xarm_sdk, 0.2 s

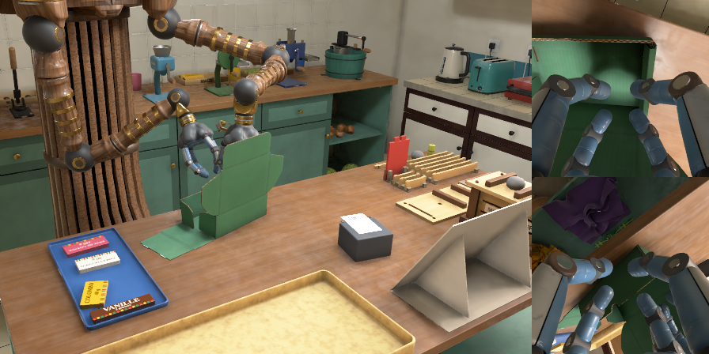R 476 105 93, 60 -4 -80, 80 -6 60, 54, tips 0 -27 179, 27 0 178, 0 46 179, -27 0 178. L 641 89 126, 0 -11 -99, -71 70 -8, 39, tips 0 30 178, 29 -1 178, 1 -29 178, -29 1 178. Base. Camera 1765 -1062 807, -61 69 -39, 75 67 2
right.set_servo_cartesian([476.0, 105.5, 92.8, 143.0, -0.2, 85.9])
right.set_gripper_position(234)
right.move_thumb(0.0, -27.0, 178.8)
right.move_index(26.6, -0.2, 178.4)
right.move_middle(-0.1, 46.3, 178.7)
right.move_ring(-26.8, 0.1, 178.3)
left.set_servo_cartesian([640.6, 88.8, 125.5, -175.4, -4.3, -134.7])
left.set_gripper_position(171)
left.move_thumb(0.0, 30.3, 177.9)
left.move_index(28.6, -0.8, 177.7)
left.move_middle(0.7, -28.6, 177.5)
left.move_ring(-28.9, 1.3, 178.0)
base.move(0.0, 0.0, 0.0)

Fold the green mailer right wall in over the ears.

right.set_servo_cartesian([465.3, 60.2, 103.0, 147.6, -0.1, 92.9])
right.set_gripper_position(194)
right.move_thumb(0.0, -27.8, 179.3)
right.move_index(27.4, -0.2, 178.9)
right.move_middle(-0.1, 34.7, 178.7)
right.move_ring(-27.9, 0.1, 178.8)
left.set_servo_cartesian([641.4, 57.6, 113.4, -171.6, -8.3, -135.1])
left.set_gripper_position(190)
left.move_thumb(0.0, 31.7, 178.3)
left.move_index(30.5, -0.4, 178.2)
left.move_middle(-0.2, -31.6, 178.2)
left.move_ring(-30.7, 0.4, 178.5)
